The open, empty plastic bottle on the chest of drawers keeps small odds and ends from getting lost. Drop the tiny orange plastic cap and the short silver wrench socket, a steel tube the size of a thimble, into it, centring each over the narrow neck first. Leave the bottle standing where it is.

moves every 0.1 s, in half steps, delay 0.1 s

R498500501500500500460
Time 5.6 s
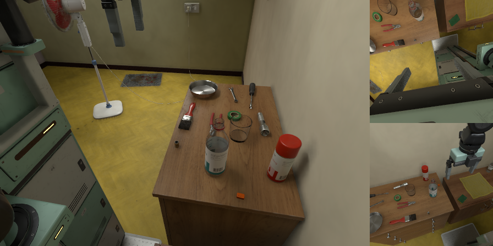C540 R463538373500600500482500402110e417482301

R504504499500500500460
R511510495500500500460
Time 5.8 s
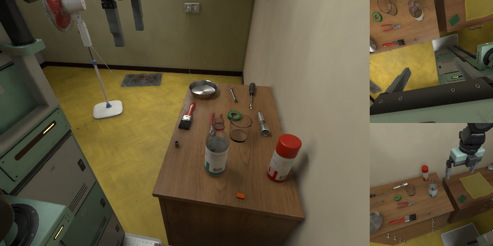C540 R463538373500600500482500402110e417482301

R525524491
R539540485500500500460
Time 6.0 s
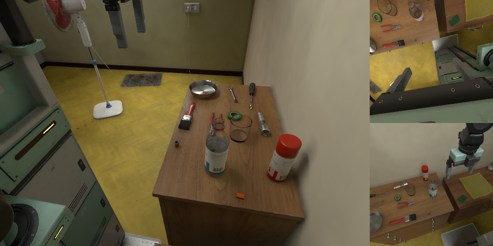C540 R464540372500600500482500402089e417482301

R557556480501502502462
R568566475
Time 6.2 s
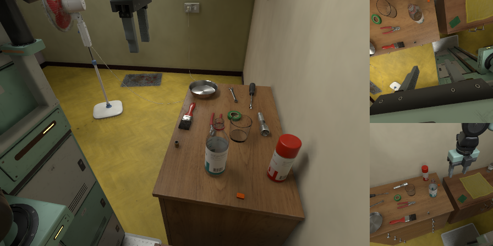C540 R469545371500600500482500402051e418482302

R574572473501502504500
R572572474501502504500
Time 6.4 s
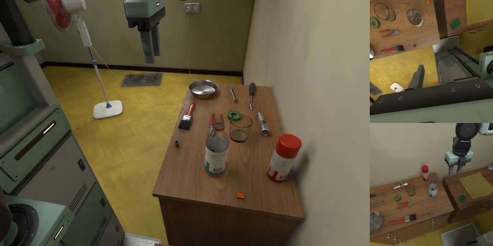C540 R477552368499600500481500402036e422483303

R574576473502504506500
R572576474502504506500
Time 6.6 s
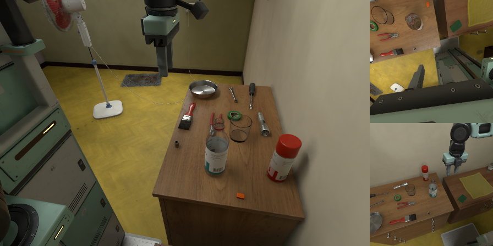C540 R484560365497600501480500402036e426484305

R570576474501504504500
R568578475501504504500
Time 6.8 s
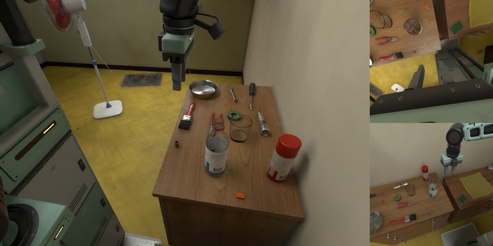C540 R492568363494600501479500402036e432486308

R566582477502504506500
R564582478502504506500
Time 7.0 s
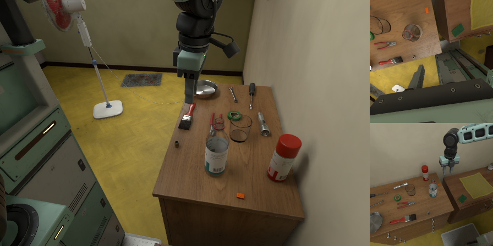C540 R499576360492600502477500403036e438489310

R564582478501504504500
R562584477501504504500
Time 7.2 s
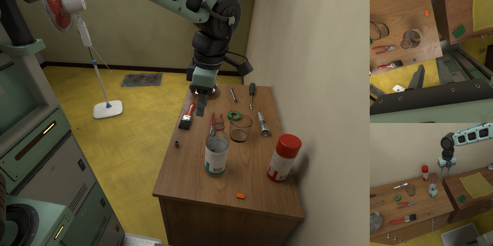C540 R506585358490599502476500403036e445492312

R560586477502504506500
R558586478504506505500
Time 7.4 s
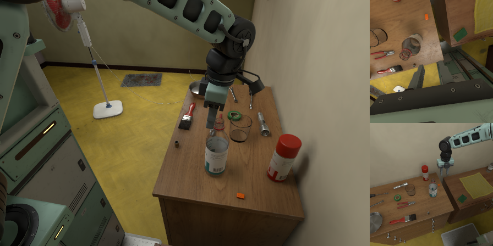C540 R513594355488599503474500403036e452497314

R557588480503506503500
R555588481501504504500
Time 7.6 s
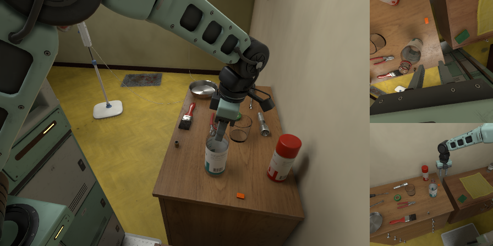C540 R519603353486599504472500404036e459502315

R553590481502504506500
R555588481502504506500
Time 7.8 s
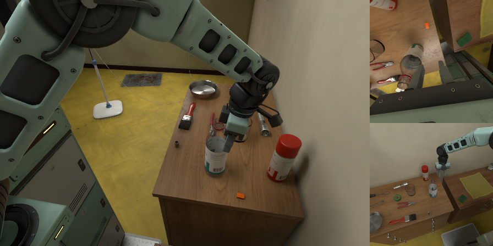C540 R525612351484599505471500404036e466509316

R553590481501504504500
R551590482501502502500
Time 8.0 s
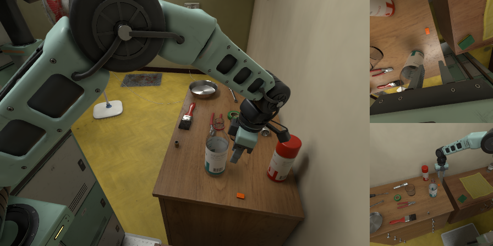C540 R531622349482598506470500405036e474516316

R549592482501502502500
R545594483501502502500
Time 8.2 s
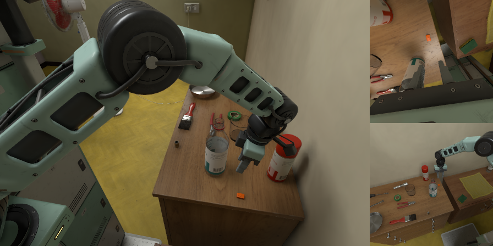C540 R536631347481598506469500405036e480525316

R537590485
R528582490
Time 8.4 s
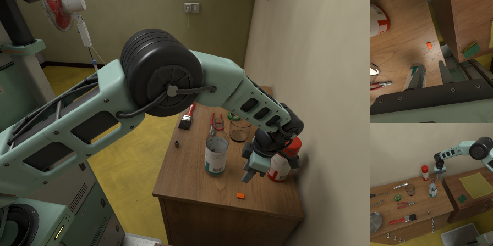C540 R541641345480598506468499405036e485534316

R517562493
R507542496
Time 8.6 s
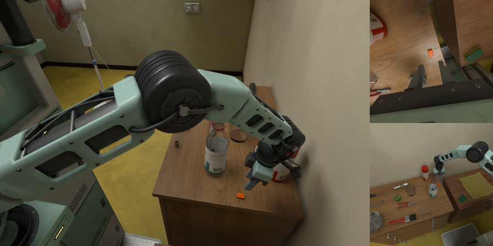C540 R544650345480598506468499405036e489542316

R502520499
hold
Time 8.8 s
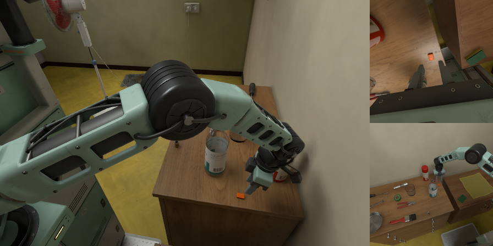C540 R544654344480598506468499405036e491546316

hold
R498498501
hold
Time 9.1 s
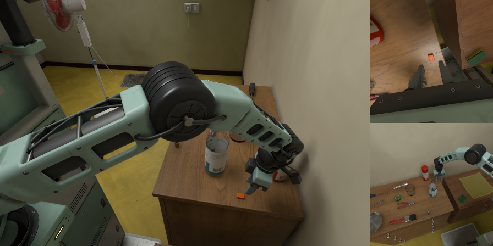C540 R545654344480598506468500405036e491547316

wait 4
R496496501
hold
R496496501
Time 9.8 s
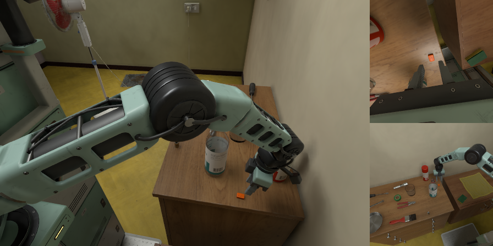C540 R544654344480598506468500405036e491547316

hold
hold
R498508501
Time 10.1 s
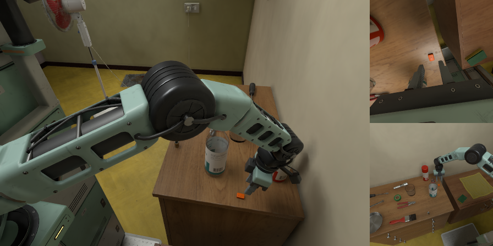C540 R544654344480598506468500405036e491546316

R496520501
R494540502500498500500
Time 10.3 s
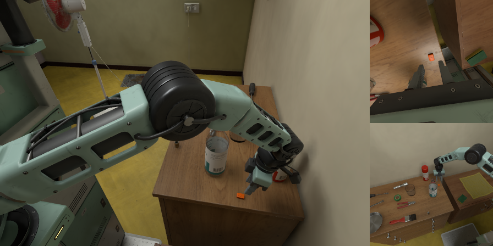C540 R544654344480598506468500405036e491547316

R491554505500496500500
R491556505
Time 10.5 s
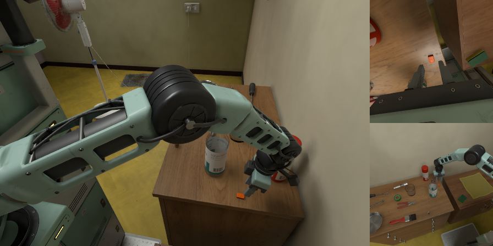C540 R544658344480598506469500405036e491549317

R490544503
R492530502
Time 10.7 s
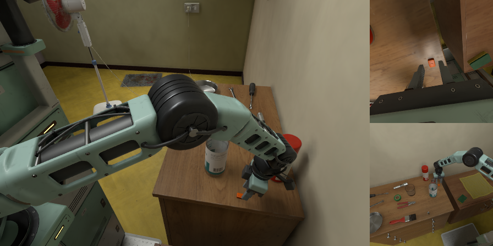C540 R543664345480598506470499405036e492554318

R494520502
hold
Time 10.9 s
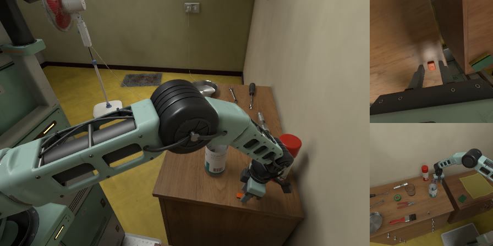C540 R543668345480598506470499405036e493556318

hold
R498498501
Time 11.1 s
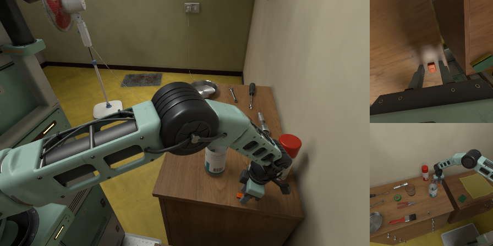C540 R542669345480598506470499405036e493557318

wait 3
R498498501500500500478
hold
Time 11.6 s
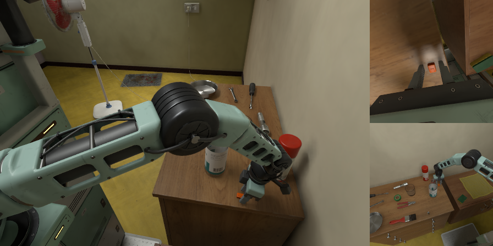C540 R542669345480598506470500405036e493557318

hold
hold
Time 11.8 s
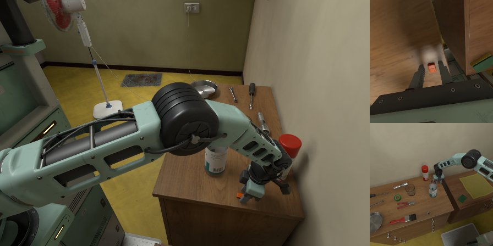C540 R542669345480598506470500405019e493557318

hold
hold
R498492499
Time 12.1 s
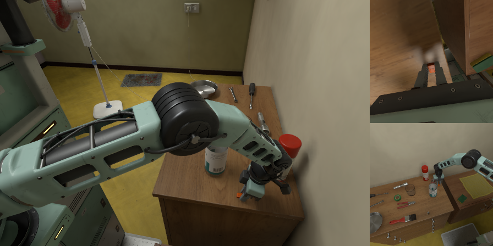C540 R542669345480598506470500405018e493557318

R496480499
R496460499
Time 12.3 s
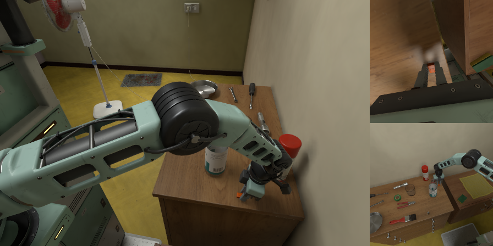C540 R542669345480598506470500405018e493557318

R491436496501498498500
R487418491503494489500
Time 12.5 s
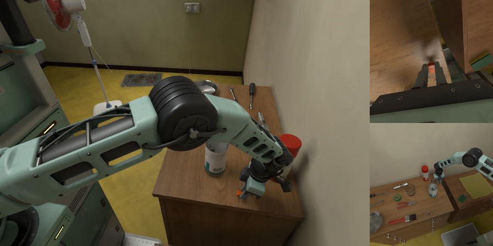C540 R542664345480598506470500405018e492554318

R479410485505490480500
R477418484507486471500
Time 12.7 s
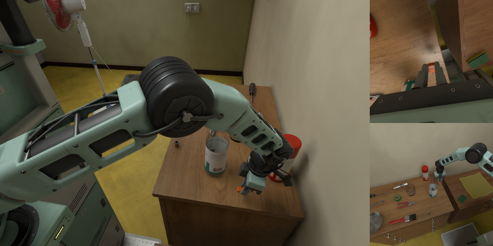C540 R541656344485599507472503404018e490545316

R479428485507482467500
R482442486507482467500
